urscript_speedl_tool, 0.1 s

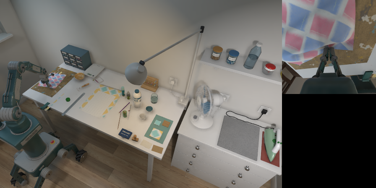R -987 1380 1455, -1 100 0, 84 1 -54, 1. Base. Camera 1404, 0 72 70, 100 0 0

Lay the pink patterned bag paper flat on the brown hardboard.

speedl(in_tool([-0.002, 0.004, 0.022, 0.00, 0.00, 0.00]), a=5)
rq_move(255)
set_base([0.000, 0.000, 0.00])
